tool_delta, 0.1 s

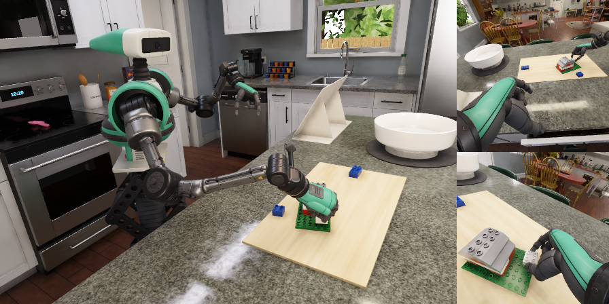R 221 494 748, 11 91 39, 96 1 -28, 13, tips 13 29 124, 16 69 125, 7 45 63, -10 43 56, -22 41 51. L 54 321 1238, -15 87 -47, -95 1 32, 51, tips 15 -2 124, 15 -92 125, 6 -43 74, -10 -40 66, -21 -39 60. Base. Camera 1468, -3 36 93, 100 7 0

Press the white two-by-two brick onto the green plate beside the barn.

R496496505498500498487t506539480i507458478m500500500r500499500l501500500 L500500500500500500499t500500500i500501500m500500499r500499501l500500500 B500500500
